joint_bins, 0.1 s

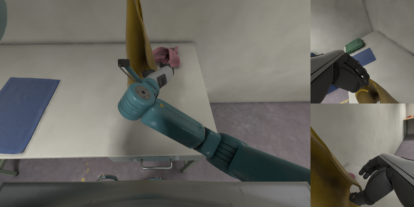R joints 34 -4 -61 103 -42 -105 133, 498 5 1052, 80 28 -53, 34 -94 0, 49, tips 15 15 125, 21 79 125, 4 80 126. L joints 126 -17 -120 31 100 -114 133, 565 66 1293, 28 3 -96, 9 -100 0, 0, tips 14 -43 123, 22 -52 124, 3 -56 126. Torso joints 381. Base. Head 0 57. Camera 115 0 1424, 54 0 -84, 0 -100 0

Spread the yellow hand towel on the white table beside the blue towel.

131 129 127 126 131 128 130 130 128 125 128 128 130 128 128 129 127 128 128 128 128 128 128 128 0 128 128 128 128 128 128 128 128 128 128 128 128 128 128 128
